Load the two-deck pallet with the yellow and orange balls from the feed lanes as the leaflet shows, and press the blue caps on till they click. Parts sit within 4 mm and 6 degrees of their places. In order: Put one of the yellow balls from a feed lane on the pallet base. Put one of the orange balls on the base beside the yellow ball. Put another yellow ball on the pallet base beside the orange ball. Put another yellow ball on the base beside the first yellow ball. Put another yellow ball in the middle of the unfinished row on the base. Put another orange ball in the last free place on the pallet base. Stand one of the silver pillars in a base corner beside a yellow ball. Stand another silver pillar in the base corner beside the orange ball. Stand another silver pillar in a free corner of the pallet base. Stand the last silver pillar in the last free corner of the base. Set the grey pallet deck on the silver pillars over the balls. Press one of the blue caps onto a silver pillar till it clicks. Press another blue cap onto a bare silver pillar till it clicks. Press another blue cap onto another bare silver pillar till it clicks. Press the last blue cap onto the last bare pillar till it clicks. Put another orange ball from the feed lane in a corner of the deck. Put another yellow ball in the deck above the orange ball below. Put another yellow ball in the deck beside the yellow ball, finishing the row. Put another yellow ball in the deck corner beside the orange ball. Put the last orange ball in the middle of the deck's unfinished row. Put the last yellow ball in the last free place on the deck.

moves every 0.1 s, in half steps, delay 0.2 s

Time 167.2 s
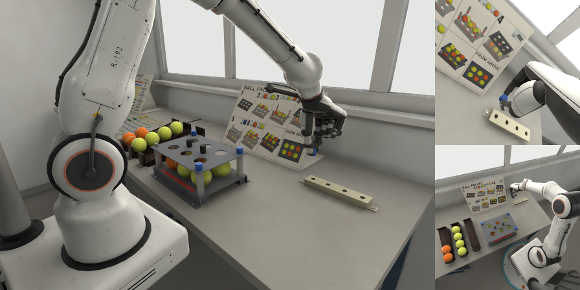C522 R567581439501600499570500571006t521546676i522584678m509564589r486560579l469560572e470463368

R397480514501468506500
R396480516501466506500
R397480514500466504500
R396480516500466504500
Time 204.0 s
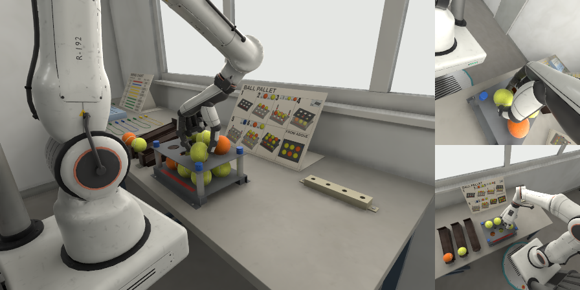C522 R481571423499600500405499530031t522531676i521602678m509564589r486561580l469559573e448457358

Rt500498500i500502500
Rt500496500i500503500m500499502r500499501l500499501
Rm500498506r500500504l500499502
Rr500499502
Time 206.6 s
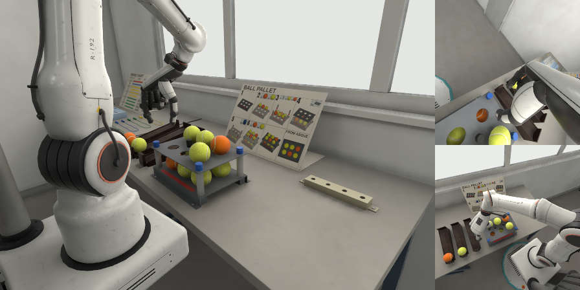C522 R441559467501600497407502537046t522520676i521613678m509562605r486557594l470556584e445459370

R430514579506506501500
R428514578
R428516578503504502500
R430520579503504502500
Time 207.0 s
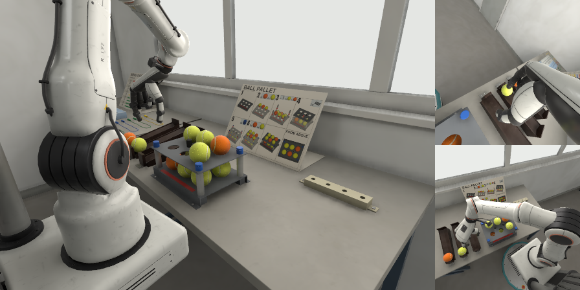C522 R425562484500600498408501540046t522520676i521613678m509562605r486557594l470555585e443462383

R433524578506504501500
R432526575506504501500
R433532574503504502500
R433538574503506502500
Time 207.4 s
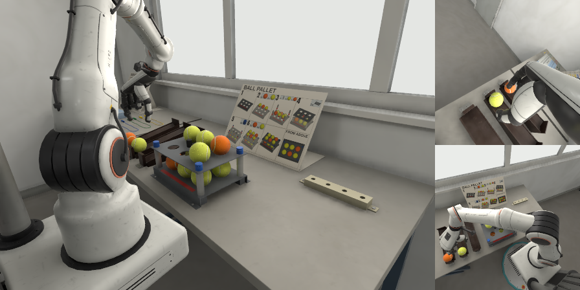C522 R411566499501600497409502541046t522520676i521613678m509562605r486557594l470555585e440468394

R439548568
R445554562506504501500
R458560549
R469560535
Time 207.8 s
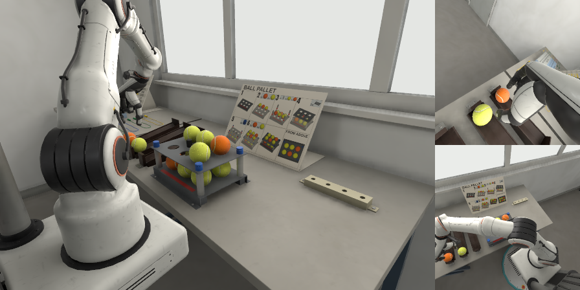C522 R394576517500600497410502544046t522520676i521613678m509562605r486557594l470555585e434481412

R483556520504502500500
R492550509
R501536503
R503526499
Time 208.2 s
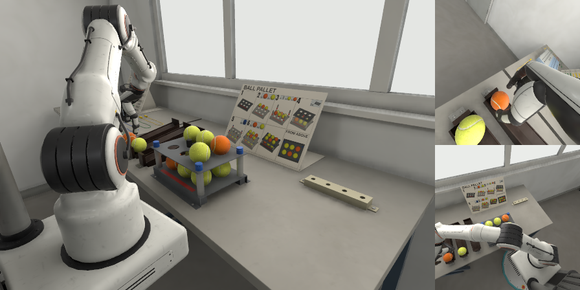C522 R388589524501600498411502545046t522520676i521613678m509562605r486557594l470555585e431489419

R503510499
hold
hold
hold
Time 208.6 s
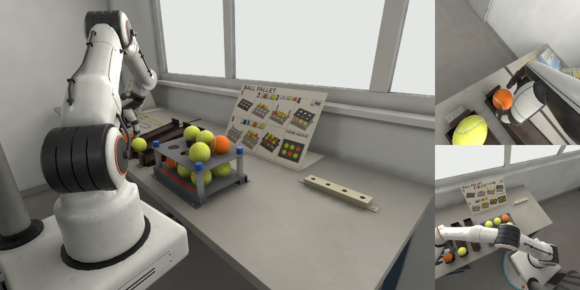C522 R388594525500600499411501546046t522520676i521613678m509562605r486557594l470555585e431490420

Rt500506500i500495500
Rt500512500i500489500
Rt500511500i500489500
Rt500502500i500499500m500500499r500500499l500500499
Rt500504499i501497499m500500496r500500496l500501497
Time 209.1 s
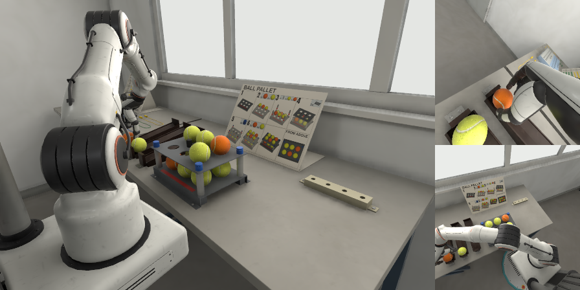C522 R388594525500600499411501546037t522526676i521606678m509562605r486557594l470555585e431490419

Rt500507499i501494499m500499495l501500496
R499490497m500500495r500500496l501501496
R500476496t500510499i500490499m500500495r500500496l501501496
R506458490i501490499m500500496r500500496l501501496
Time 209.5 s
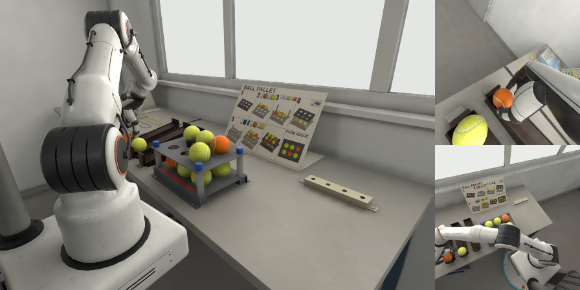C522 R388594525500600499411501546035t522527676i522606678m509561601r486557590l470556581e431490419

R514444481t501510499i501490499m500500496r500501496l500501497
R528438466t501510499i501490499m500500496r500501496l500501497
R545438450500498500500m500500496r499501496l500501497
R556444436499496502500m500501496r499501496l500501497
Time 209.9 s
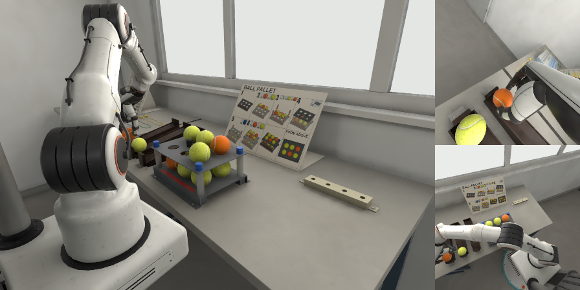C522 R390585522500600500411500546033t522528676i522604678m509561595r486557585l470557577e433483414

R562452428497496501500
R563462426498496499500m500502498r500502498l500501498
R565468425497496498500t500511498i501490498m500502498
R569472423496496500500
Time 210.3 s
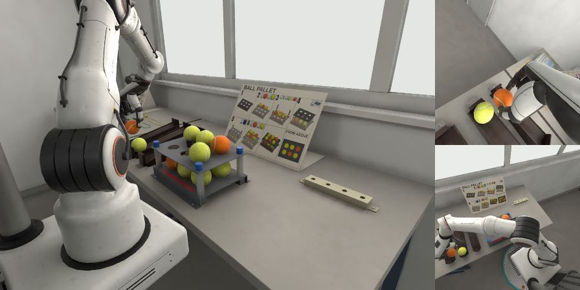C522 R403574509499600501410499544032t522529676i521603678m509563590r486558581l469559573e439471400

R569474423496496500500r499502499
R569476423497496498500
R567480422497496498500
R567482422496496500500
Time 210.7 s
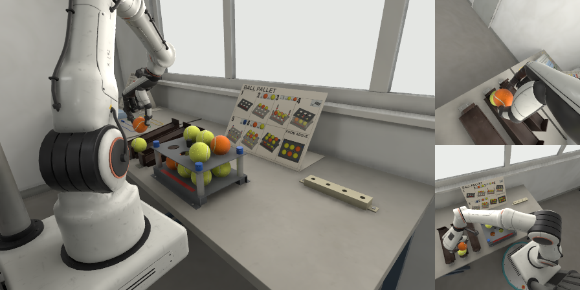C522 R418568493499600501409499542032t521530676i521602678m509564589r486561580l469559572e443464386

R569482423496496500500
R569484423496496500500
R570486421497494498500
R569488423
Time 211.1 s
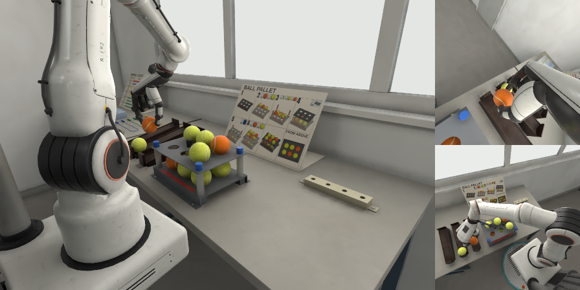C522 R431564478499600501408498540031t521531676i521602677m509564589r485561579l469559572e445460376

R570490421494496499500
R571492419494496499500
R570496421496496500500
R567500426496496500500
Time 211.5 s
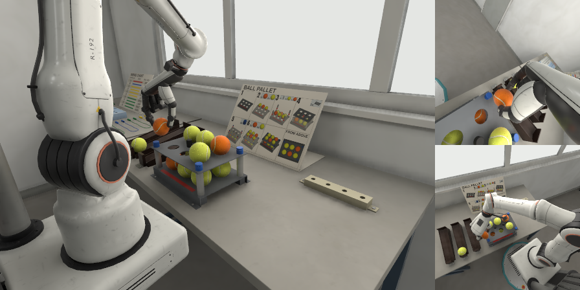C522 R448561460499600501407498537030t521531676i522602677m509564589r485561579l469559572e445457363

R560506434
R553514441495496497500
R545522450
R531528465
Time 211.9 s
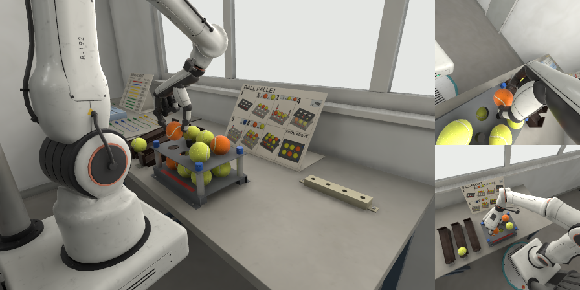C522 R462562445498600501406498535030t521532676i522602677m509564589r485561579l469559572e444456358

R520534479
R508532491498498499500
R502524497
R501514498t501504500i501496500
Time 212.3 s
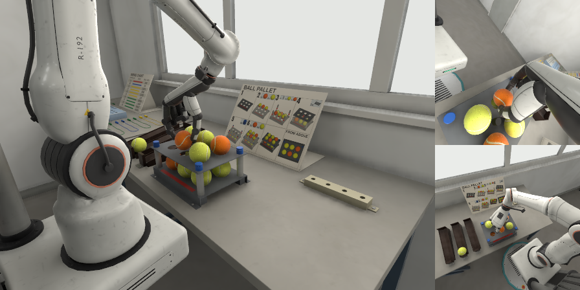C522 R468568438499600500406499534030t521532676i522602677m509564589r485561579l469559572e446457359

Rt500499500i500500501
Ri500501500
Rt500498500i500501500
Rt500498500i500502499
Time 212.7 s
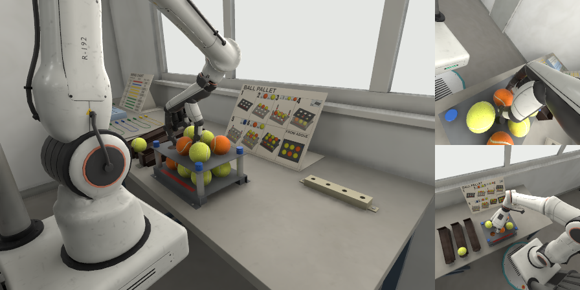C522 R468571438499600500406499533032t521530676i522603678m509564589r485561579l469559572e447457360

Rt500498500i500502500
Rt500496500i500503500m500499504r500499502l500499502
hold
Rr501499502l500499502
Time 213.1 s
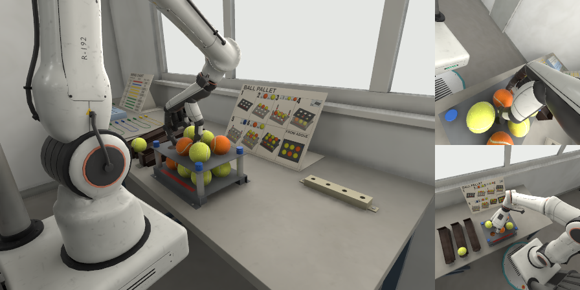C522 R468571438499600500406499533036t521528676i522605678m509564589r485561580l469559572e447457360

Rr501500502
Rr500500501l501500501
hold
hold
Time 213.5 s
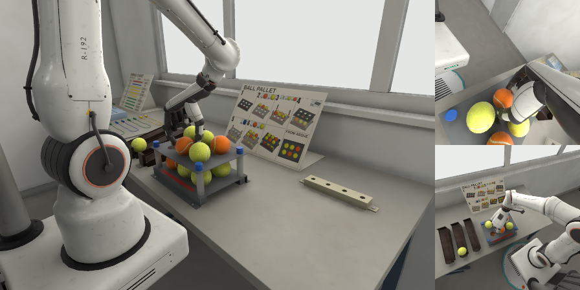C522 R468571438499600500406499533039t521525676i522607678m509563593r486560582l468558574e447457360

hold
R499484497
R497466501t500498500i500502500m500499502r500499502l500499502
R487450513500502500500t500495500i500506500m500499507r500498506l501498505
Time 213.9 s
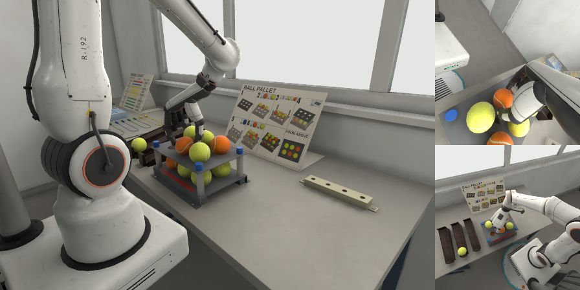C522 R468571438499600500406499533039t521525676i522607678m509563593r486560583l469558575e447457360

R473446528t500495500m500500508r500498507l501498505
R452458550500502500500m500500508r500499507l501499506
R436474569500504500500m500499505r500500503l501499503
R428492578500506500500i500501500m500499504r500500503l500500503
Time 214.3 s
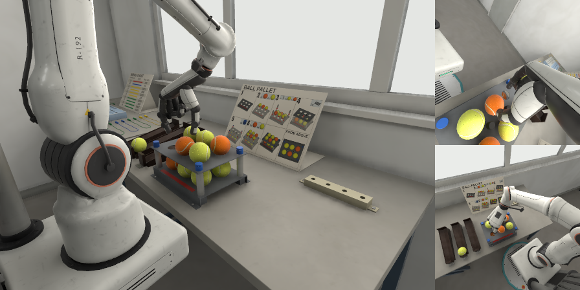C522 R464561443500600500406500534046t521520676i522612678m509563600r486557589l469556580e444456357

R425504578l500500502
R426514577503504502500
R428518578505506503500
R430522574505506503500
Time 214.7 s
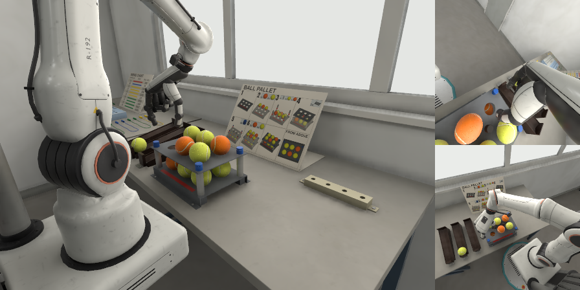C522 R446560462501600498407501538046t521520676i522613678m509561605r486557593l469556584e445458366

R430524574503504502500
R430528574504504500500
R431530573506506501500
R431536573
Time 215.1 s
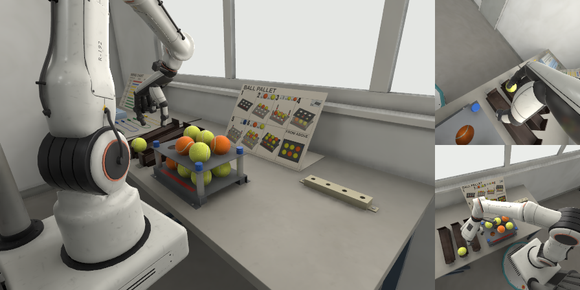C522 R430566478501600497409502541046t521520676i522613678m509561605r486557593l469556584e444461378

R432540571506504501500
R437548567504506500500
R444552559
R453558549505504503500
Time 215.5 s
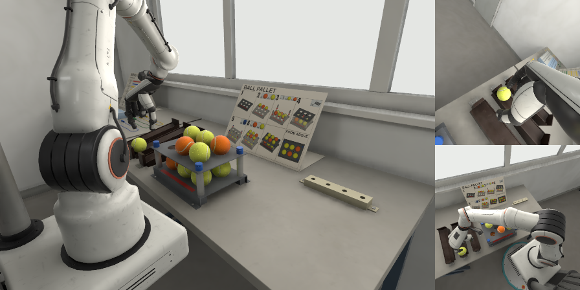C522 R415575494501600497410502544046t521520676i522613678m509561605r486557593l469556584e441467392

R466558535
R482556522
R491550511504502500500
R499538502
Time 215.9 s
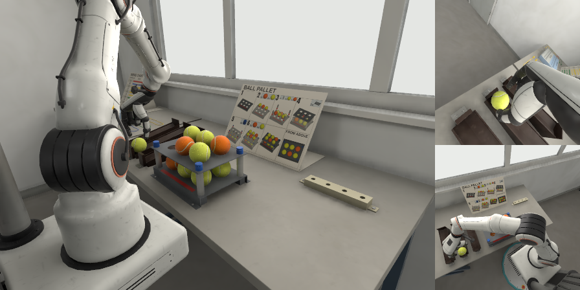C522 R407586502500600498411501545046t521520676i522613678m509561605r486557593l469556584e439472401

R501524498
R502512497
hold
hold
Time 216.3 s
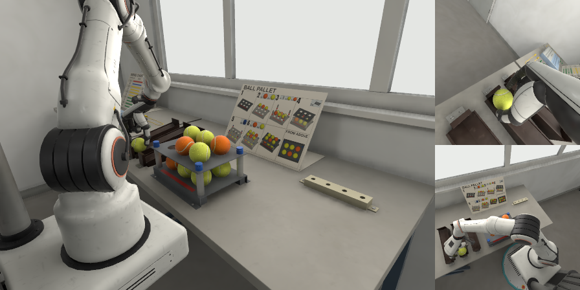C522 R406594503500600499411500546046t521520676i522613678m509561605r486557593l469556584e439475405

hold
Rt500503500i500497500
Rt500509500i500492500
Rt500512500i500488500
Rt500502500i500499500
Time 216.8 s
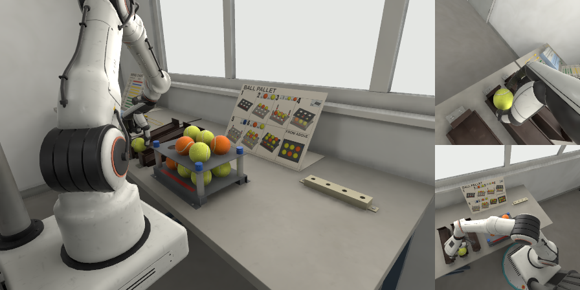C522 R406594503500600499411500546044t521521676i522612678m509561605r486557593l469556584e439475405

Rt500503500i500498500m500500498r500500498l501500498
Rt501507499i501494499m500499495r500500496l501501496
R501496498t500508499i501492499r500500496
R501484498t500511499i501489499m500500495r500500496l501501496
